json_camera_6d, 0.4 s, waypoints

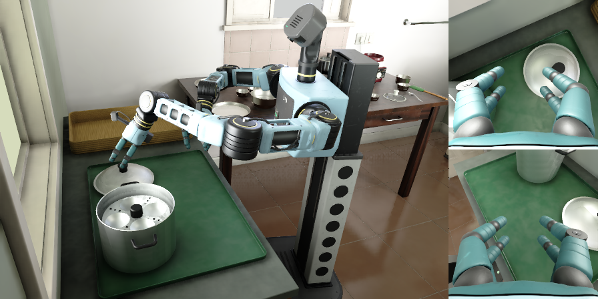R -98 -17 1286, -16 94 -31, -98 -12 14, 50, tips 19 -33 131, 19 33 131, -19 33 131, -19 -33 131. L -325 20 1148, -55 72 42, 7 -47 88, 59, tips 19 37 131, 19 -37 131, -19 -39 131, -19 38 131. Base. Camera 767, 4 -87 -49
{"right": {"position": [-0.098, -0.017, 1.286], "rotation": [-0.092, -0.326, -0.941, -0.983, -0.123, 0.138], "gripper": 0.050, "thumb": [0.019, -0.033, 0.131], "index": [0.019, 0.033, 0.131], "middle": [-0.019, 0.033, 0.131], "ring": [-0.019, -0.033, 0.131]}, "left": {"position": [-0.325, 0.020, 1.148], "rotation": [-0.829, -0.517, -0.211, 0.069, -0.469, 0.880], "gripper": 0.059, "thumb": [0.019, 0.037, 0.131], "index": [0.019, -0.037, 0.131], "middle": [-0.019, -0.039, 0.131], "ring": [-0.019, 0.038, 0.131]}, "base": [0.000, 0.000, 0.000]}

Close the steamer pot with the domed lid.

{"right": {"position": [-0.098, -0.017, 1.286], "rotation": [-0.091, -0.326, -0.941, -0.983, -0.123, 0.138], "gripper": 0.050, "thumb": [0.019, -0.033, 0.131], "index": [0.019, 0.033, 0.132], "middle": [-0.019, 0.033, 0.131], "ring": [-0.019, -0.033, 0.131]}, "left": {"position": [-0.372, 0.011, 1.270], "rotation": [-0.759, -0.587, -0.282, 0.050, -0.483, 0.874], "gripper": 0.059, "thumb": [0.019, 0.037, 0.131], "index": [0.019, -0.038, 0.131], "middle": [-0.019, -0.038, 0.131], "ring": [-0.019, 0.038, 0.131]}, "base": [0.000, 0.000, 0.000]}
